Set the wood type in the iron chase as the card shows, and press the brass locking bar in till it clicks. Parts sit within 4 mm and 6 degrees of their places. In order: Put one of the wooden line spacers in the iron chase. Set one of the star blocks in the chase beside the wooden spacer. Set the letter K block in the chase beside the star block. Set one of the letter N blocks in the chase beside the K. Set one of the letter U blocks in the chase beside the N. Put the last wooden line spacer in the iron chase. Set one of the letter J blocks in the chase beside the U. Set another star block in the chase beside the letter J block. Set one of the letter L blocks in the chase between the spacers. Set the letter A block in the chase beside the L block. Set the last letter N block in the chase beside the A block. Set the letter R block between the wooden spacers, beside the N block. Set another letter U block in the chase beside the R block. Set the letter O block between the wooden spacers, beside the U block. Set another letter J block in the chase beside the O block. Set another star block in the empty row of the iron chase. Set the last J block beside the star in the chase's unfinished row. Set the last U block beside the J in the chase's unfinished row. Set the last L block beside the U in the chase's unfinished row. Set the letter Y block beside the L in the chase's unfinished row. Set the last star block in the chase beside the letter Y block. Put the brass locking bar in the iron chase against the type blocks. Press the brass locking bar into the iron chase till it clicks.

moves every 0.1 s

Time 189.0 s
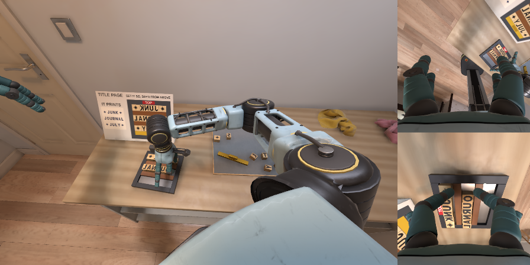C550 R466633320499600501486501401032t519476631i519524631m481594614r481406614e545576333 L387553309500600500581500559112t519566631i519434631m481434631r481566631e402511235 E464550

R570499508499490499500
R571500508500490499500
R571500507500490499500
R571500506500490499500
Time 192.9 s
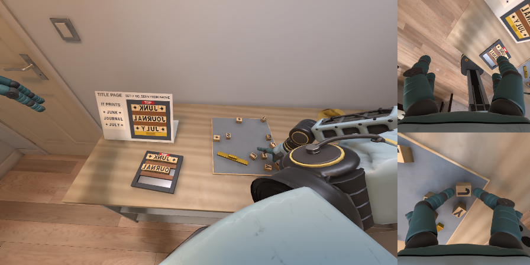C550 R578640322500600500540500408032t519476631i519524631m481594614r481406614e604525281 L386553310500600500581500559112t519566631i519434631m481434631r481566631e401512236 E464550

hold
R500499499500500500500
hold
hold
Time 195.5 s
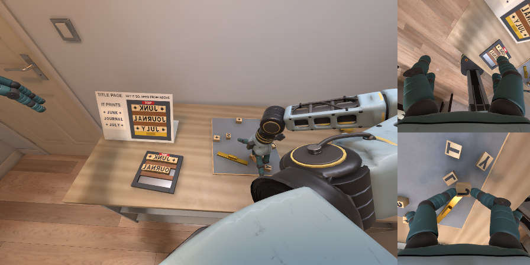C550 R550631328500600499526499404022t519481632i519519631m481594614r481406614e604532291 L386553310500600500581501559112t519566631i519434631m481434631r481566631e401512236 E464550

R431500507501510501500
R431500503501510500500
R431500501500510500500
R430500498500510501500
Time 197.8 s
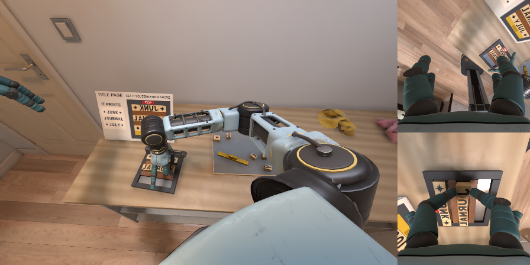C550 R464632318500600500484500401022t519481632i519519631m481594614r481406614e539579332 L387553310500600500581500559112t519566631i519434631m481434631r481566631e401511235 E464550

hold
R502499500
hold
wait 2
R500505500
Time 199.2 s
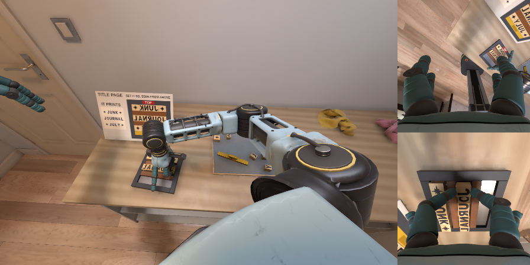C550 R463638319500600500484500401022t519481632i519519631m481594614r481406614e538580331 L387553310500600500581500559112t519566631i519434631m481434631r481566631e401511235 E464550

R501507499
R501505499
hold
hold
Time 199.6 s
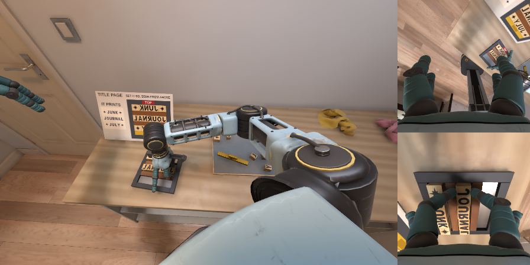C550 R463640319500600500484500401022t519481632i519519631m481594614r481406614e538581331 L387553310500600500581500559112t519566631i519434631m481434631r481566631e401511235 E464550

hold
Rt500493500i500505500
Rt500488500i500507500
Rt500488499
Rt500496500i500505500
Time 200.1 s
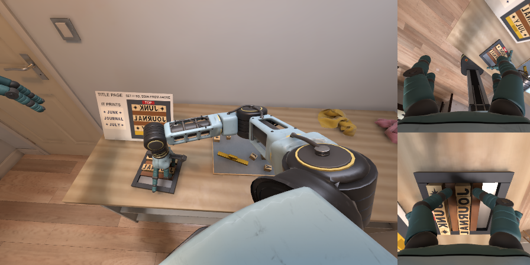C550 R463640319500600500484500401037t519471631i519524631m481594614r481406614e538581331 L387553310500600500581500559112t519566631i519434631m481434631r481566631e401511235 E464550

Rt500503500i500501500
Rt500506500i500499500
hold
Rt500503500
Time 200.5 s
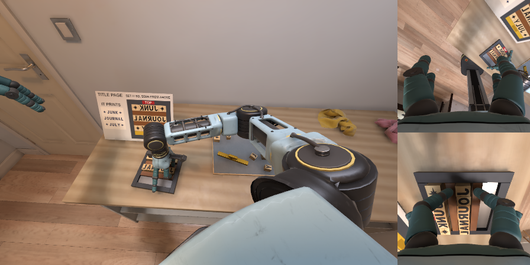C550 R463640319500600500484500401035t519474631i519525631m481594614r481406614e538581331 L387553310500600500581500559112t519566631i519434631m481434631r481566631e401511235 E464550

hold
hold
hold
R501491499
R503482501
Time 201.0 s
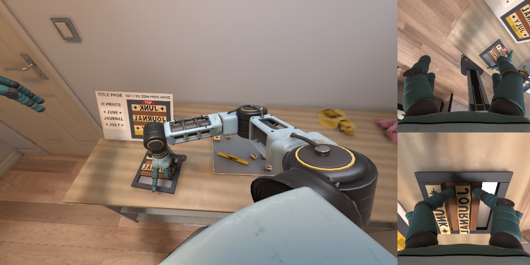C550 R463638319500600500484500401032t519476631i519524631m481594614r481406614e538581331 L387553310500600500581500559112t519566631i519434631m481434631r481566631e401511235 E464550

R514478511
R527481522
R540488533
R547495539
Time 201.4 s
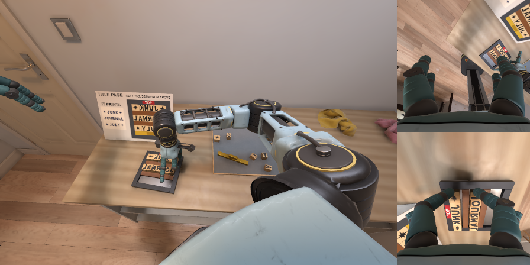C550 R472632327500600500484500401032t519476631i519524631m481594614r481406614e547577333 L387553310500600500581500559112t519566631i519434631m481434631r481566631e401511235 E464550

R551499542500499500500
R552500543
R551500542
R551500542
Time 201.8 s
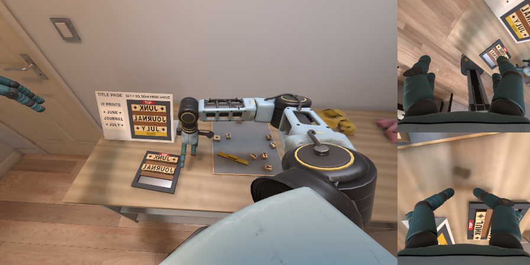C550 R490633342499600499485499401032t519476631i519524631m481594614r481406614e564571331 L387553310500600500581500559112t519566631i519434631m481434631r481566631e401511235 E464550

R551500542
R551500542
R546500538
R541500533
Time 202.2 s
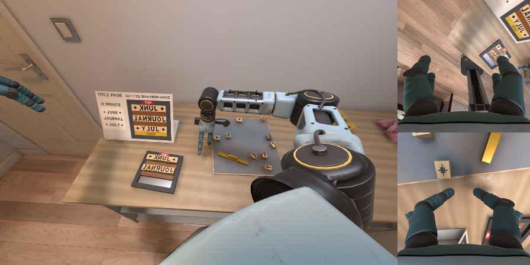C550 R507633356499600499485499401032t519476631i519524631m481594614r481406614e576565327 L387553310500600500581500559112t519566631i519434631m481434631r481566631e401511235 E464550

R532500525501499499500
R522499518
R512499510
hold
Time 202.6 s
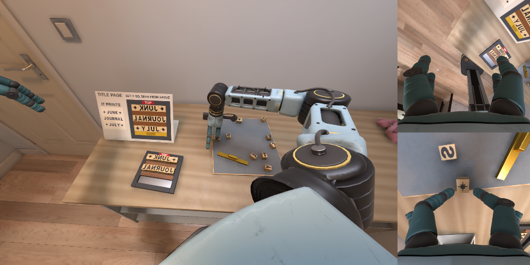C550 R514633362500600500486500401032t519476631i519524631m481594614r481406614e579563325 L387553310500600500581500559112t519566631i519434631m481434631r481566631e401511235 E464550

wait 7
R499499498
hold
R499499498
hold
hold
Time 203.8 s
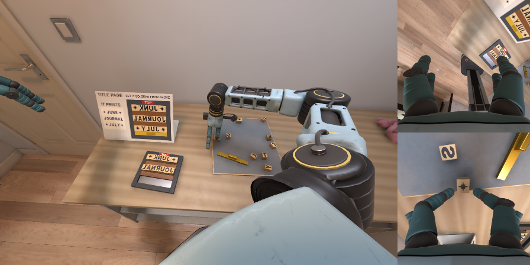C550 R514633362500600500486500401032t519476631i519524631m481594614r481406614e579563325 L387553310500600500581500559112t519566631i519434631m481434631r481566631e401511235 E464550

R500507499
R500514499e496503502
R500518499e495502503
R500516499e496503502
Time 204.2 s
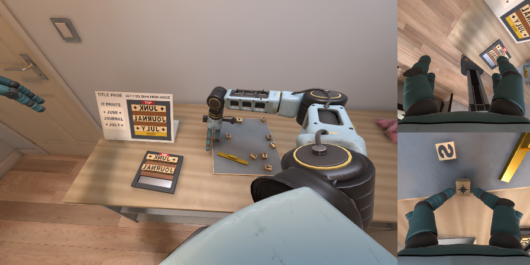C550 R514638362500600500486500401032t519476631i519524631m481594614r481406614e579564325 L387553310500600500581500559112t519566631i519434631m481434631r481566631e401511235 E464550

R500510498
R500505498
hold
hold
hold
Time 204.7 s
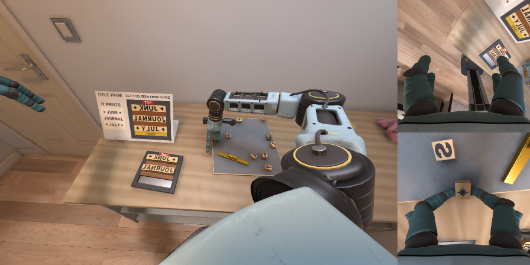C550 R514640362500600500486500401032t519476631i519524631m481594614r481406614e578564326 L387553310500600500581500559112t519566631i519434631m481434631r481566631e401511235 E464550

Rt500506500i500494500
hold
hold
hold
Rt500503499i500495499
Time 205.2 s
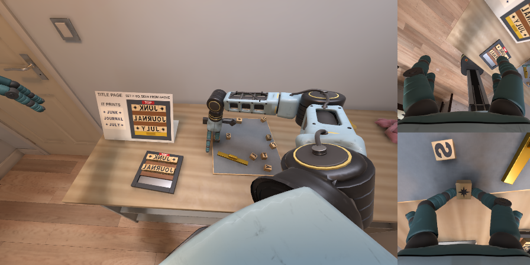C550 R514640362500600500486500401024t519481632i519520632m481594614r481406614e578564326 L387553310500600500581500559112t519566631i519434631m481434631r481566631e401511235 E464550

Rt500504499i500493498
Rt500505498i500492497
Rt500506498i500492497
Ri500491497
Rt500506498
hold
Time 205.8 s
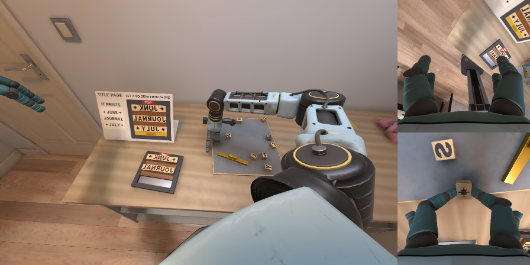C550 R514640362500600500486500401022t519482631i519519631m481594614r481406614e578564326 L387553310500600500581500559112t519566631i519434631m481434631r481566631e401511235 E464550

hold
R500489499
R498480497
R490473488
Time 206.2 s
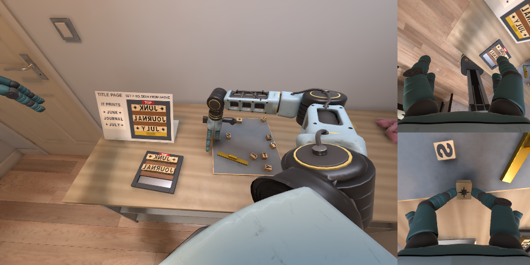C550 R514638362500600500486500401022t519482631i519519631m481594614r481406614e579563325 L387553310500600500581500559112t519566631i519434631m481434631r481566631e401511235 E464550

R479473477
R467481465
R459491457
R454498453499501500500
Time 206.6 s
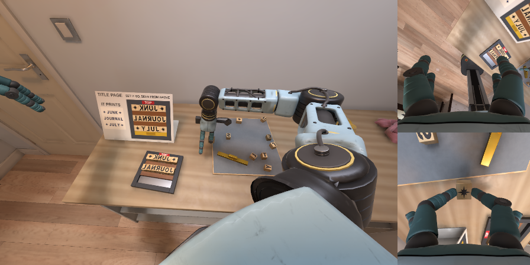C550 R504630352500600501486501401022t519482631i519519631m481594614r481406614e576564327 L387553310500600500581500559112t519566631i519434631m481434631r481566631e401511235 E464550

R453501451
R453501450
R453501450e459517511
R453501450
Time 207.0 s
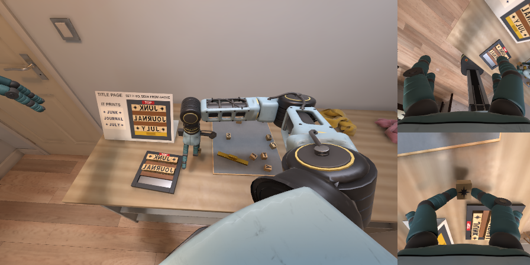C550 R488631336500600500485500401022t519482631i519519631m481594614r481406614e564571331 L387553310500600500581500559112t519566631i519434631m481434631r481566631e401511235 E464550

R452501450500501501500
R453501450
R454501451
R458501455
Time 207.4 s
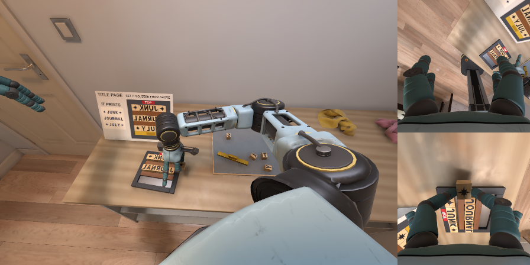C550 R474631321500600500484500401022t519482631i519519631m481594614r481406614e547577333 L387553310500600500581500559112t519566631i519434631m481434631r481566631e401511235 E464550

R463501460500501500500
R471500468
R479500477
R489500487
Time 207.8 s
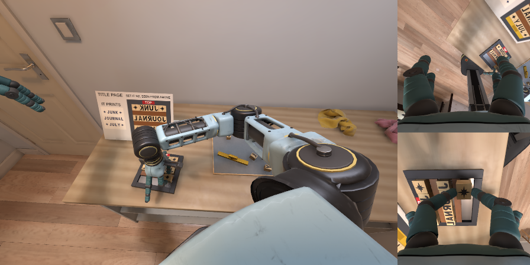C550 R461632307501600500483500401022t519482631i519519631m481594614r481406614e533581331 L387553310500600500581500559112t519566631i519434631m481434631r481566631e402511235 E464550

hold
hold
hold
hold
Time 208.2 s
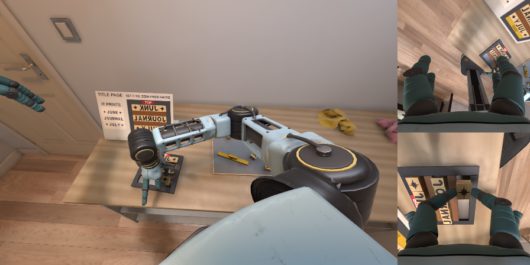C550 R459632306500600500483500401022t519482631i519519631m481594614r481406614e531581330 L387553310500600500581500559112t519566631i519434631m481434631r481566631e401511235 E464550

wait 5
R501500500
hold
hold
hold
R501504500
R501510501
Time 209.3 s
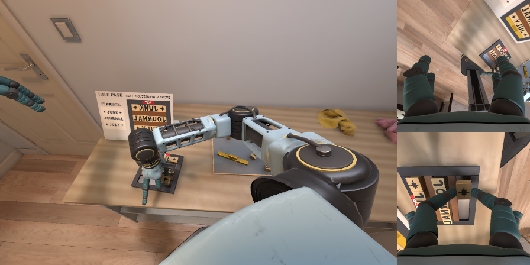C550 R459632306500600500483500401022t519482631i519519631m481594614r481406614e532581330 L387553310500600500581500559112t519566631i519434631m481434631r481566631e401511235 E464550

R501514501
R501515501
R501514500
R501512499
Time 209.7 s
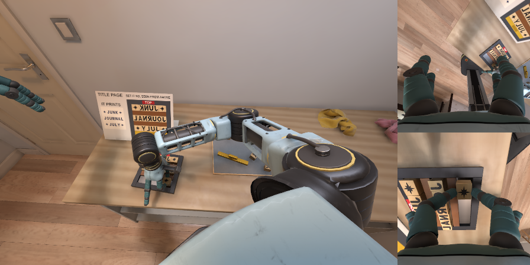C550 R459637307500600500483500401022t519482631i519519631m481594614r481406614e532583329 L387553310500600500581500559112t519566631i519434631m481434631r481566631e401511235 E464550

R502508499
R503504499
R503501499
hold
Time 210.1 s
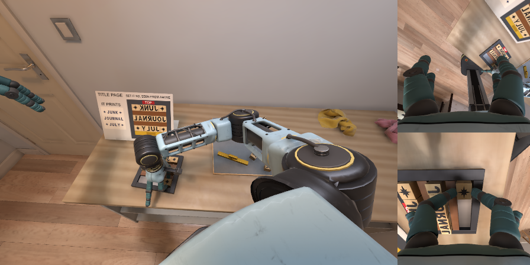C550 R460640307500600500483500401022t519482631i519519631m481594614r481406614e533584329 L387553310500600500581500559112t519566631i519434631m481434631r481566631e401511235 E464550

hold
hold
Rt500493500i500506500
Rt500488500i500507500
Rt500488499i500507500
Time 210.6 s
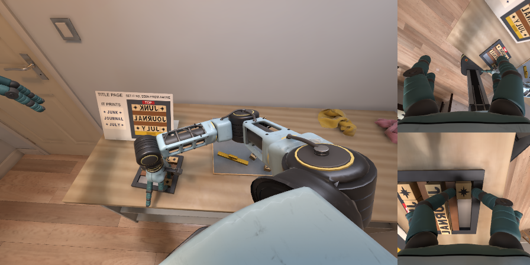C550 R460640306500600500483500401031t519476631i519523631m481594614r481406614e533584329 L387553310500600500581500559112t519566631i519434631m481434631r481566631e401511235 E464550

Rt500495500i500504500
Rt500503500i500500499
Rt500505501i500498500
Rt500504501
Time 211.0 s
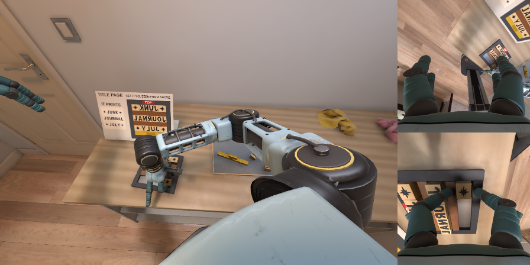C550 R460640306500600500483500401036t519473631i519525631m481594614r481406614e533584329 L387553310500600500581500559112t519566631i519434631m481434631r481566631e401511235 E464550

Rt500502500
hold
Rt500501500
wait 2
R501490500
R504481501500502500500
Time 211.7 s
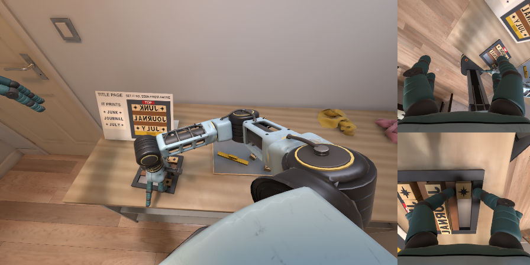C550 R460640306500600500483500401032t519476631i519524631m481594614r481406614e533583329 L387553310500600500581500559112t519566631i519434631m481434631r481566631e401511235 E464550

R518478506500510500500
R534481511500520500500
R550488517500529500500
R559494520500534500500
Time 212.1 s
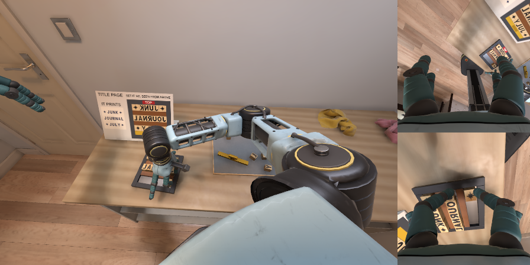C550 R467633309500600500469500405032t519476631i519524631m481594613r481406614e543581331 L387553310500600500581500559112t519566631i519434631m481434631r481566631e402511235 E464550

R564499521499537499500
R565501521499538499500
R565501521500538499500
R565500521500538499500
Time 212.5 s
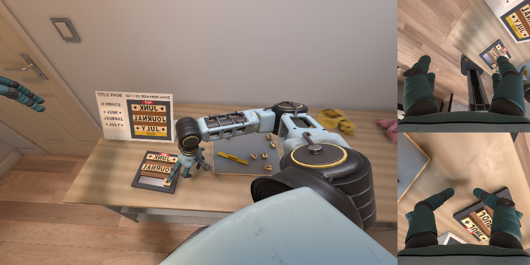C550 R488632316499600500432499427032t519476631i519524631m481594614r481406614e567575328 L387553310500600500581500559112t519566631i519434631m481434631r481566631e401511235 E464550

R565500521500538499500
R565500521500538499500
R564500522500537499500
R564499522500537499500
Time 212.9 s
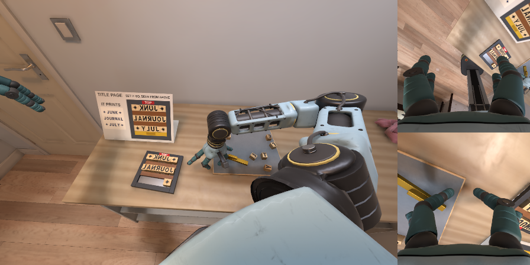C550 R513632325499600500405499470032t519476631i519524631m481594614r481406614e588560319 L387553310500600500581500559112t519566631i519434631m481434631r481566631e401511235 E464550

R564499521500537499500
R564499521500538499500
R564500521500538499500e522458465
R564500522500538500500e517466466
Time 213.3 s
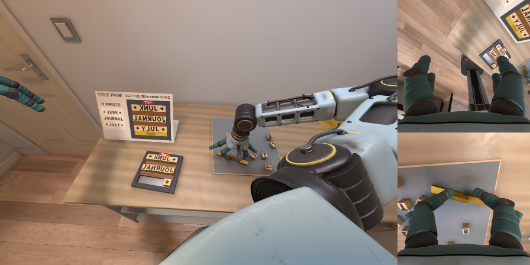C550 R535633333500600500401500515032t519476631i519524631m481594614r481406614e598542307 L387553310500600500581500559112t519566631i519434631m481434631r481566631e401512235 E464550

R564500521500537500500
R564499521500537500500
R563499521500537499500
R563499521500537499500
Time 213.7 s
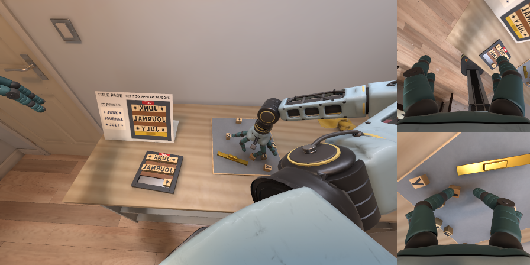C550 R557633341499600500417500556032t519476631i519524631m481594614r481406614e602533297 L386553310500600500581500559112t519566631i519434631m481434631r481566631e401512235 E464550

R563499521500537499500
R563500521500537499500
R559500519500535499500
R552499517501531499500
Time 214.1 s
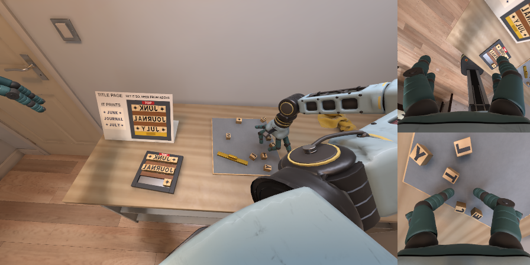C550 R576633348499600499445500584032t519476631i519524631m481594614r481406614e602530294 L386553310500600500581500559112t519566631i519434631m481434631r481566631e401512235 E464550

R541499513501524499500
R529499509501517499500
R517499505
R507499501500504499500
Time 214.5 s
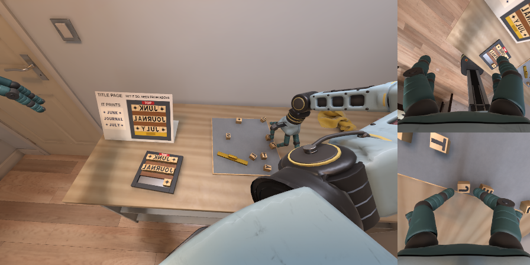C550 R590633353500600500472500596032t519476631i519524631m481594614r481406614e602531293 L386553310500600500581500559112t519566631i519434631m481434631r481566631e401512235 E464550

R502499499
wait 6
R499499499
hold
R499499498
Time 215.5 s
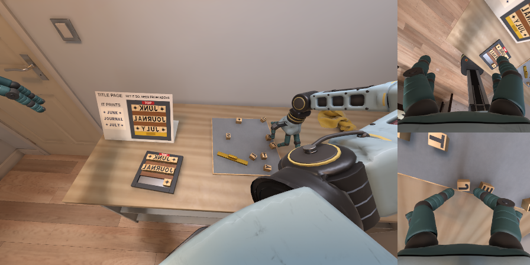C550 R591633353500600499473501596032t519476631i519524631m481594614r481406614e602531294 L386553310500600500581500559112t519566631i519434631m481434631r481566631e401512235 E464550

R499499498
hold
hold
R500507499
R500514499501501500500
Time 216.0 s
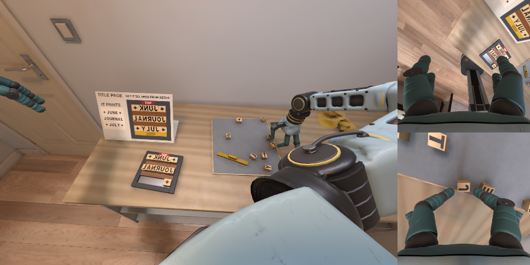C550 R591635353500600500473500596032t519476631i519524631m481594614r481406614e602531294 L386553310500600500581500559112t519566631i519434631m481434631r481566631e401512235 E464550

R500518499
R500516498
R500510498500500500500
hold
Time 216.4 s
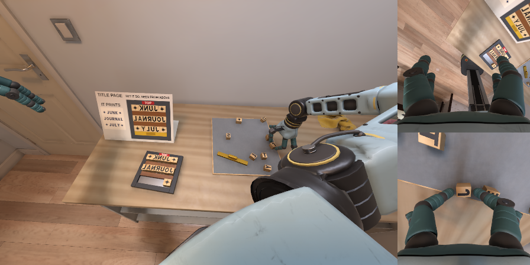C550 R591640353500600500473500596032t519476631i519524631m481594614r481406614e602533296 L386553310500600500581500559112t519566631i519434631m481434631r481566631e401512235 E464550

hold
hold
Rt500506500i500494500
hold
hold
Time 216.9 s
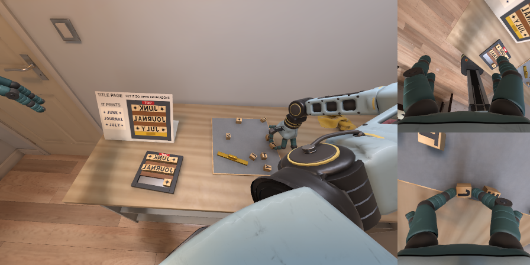C550 R591640353500600500473500596024t519481632i519520632m481594614r481406614e602534296 L386553310500600500581500559112t519566631i519434631m481434631r481566631e401512235 E464550

Ri500497500
Rt500503499i500495499
Rt500504499i500493499
Rt500505499i500492498
Rt500505498i500491497
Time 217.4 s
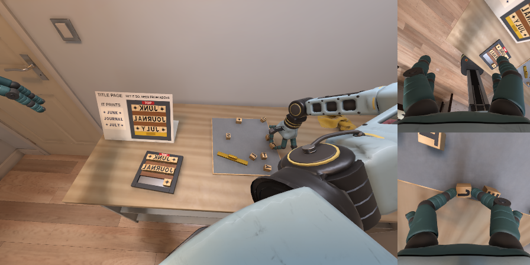C550 R591640353500600500473500596022t519481631i519519632m481594614r481406614e602534296 L386553310500600500581500559112t519566631i519434631m481434631r481566631e401512235 E464550

Rt500506498
hold
hold
R500490499
R498481498500499500500
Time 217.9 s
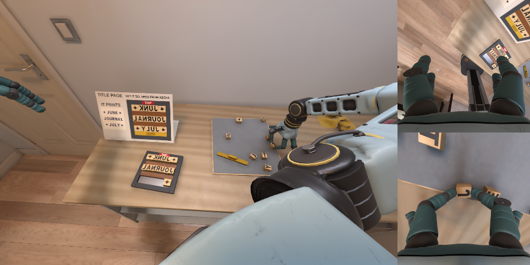C550 R591639352500600500473500596022t519481631i519519632m481594614r481406614e602533296 L386553310500600500581500559112t519566631i519434631m481434631r481566631e401512235 E464550

R487474495500493500500
R473473490500485500500
R457481485500476500500e501494492
R446490481500470501500
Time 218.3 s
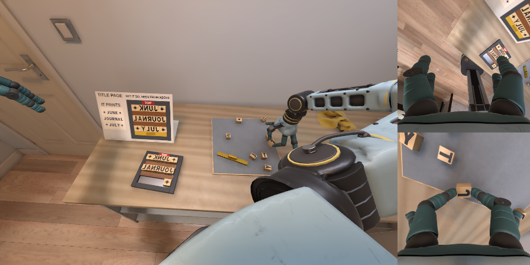C550 R585632351500600500463500593022t519481631i519519631m481594613r481406614e602529292 L386553310500600500581500559112t519566631i519434631m481434631r481566631e401512235 E464550

R439497479500466501500
R437499478500465501500
R437500478500464500500
R437500478500465500500
